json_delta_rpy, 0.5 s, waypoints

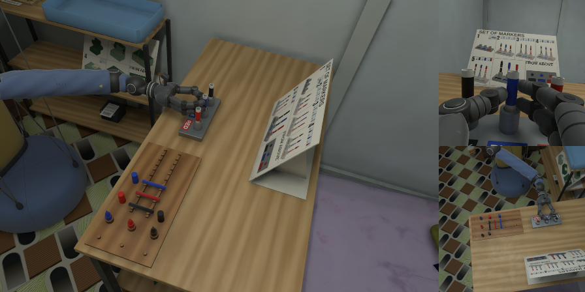R 901 139 84, 100 -3 4, -3 -100 2, 12, tips 0 -18 176, 15 17 178, -15 16 178. Base. Camera 1149 -723 886, -12 64 -76, 96 28 8

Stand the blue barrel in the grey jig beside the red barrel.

{"arm": {"position": {"x": -0.1, "y": -0.3, "z": -1.7}, "grip": 0.15, "thumb": {"thumb_x": 0.0, "thumb_y": -6.3, "thumb_z": 0.4}, "index": {"index_x": 0.0, "index_y": 5.8, "index_z": 0.4}, "middle": {"middle_x": 0.0, "middle_y": 6.4, "middle_z": 0.4}}}
